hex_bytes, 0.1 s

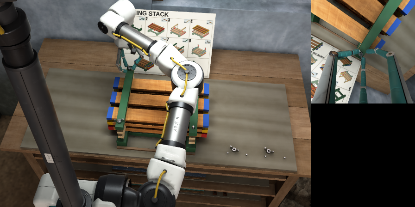R -130 1124 1013, 0 100 0, -100 0 6, 24, tips 0 -19 200, 15 9 199, -16 10 200. Base. Camera 1302, -1 81 59, 100 1 0

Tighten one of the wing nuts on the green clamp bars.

7FE8058057FE80187EE01800800800800800800800800800800800800
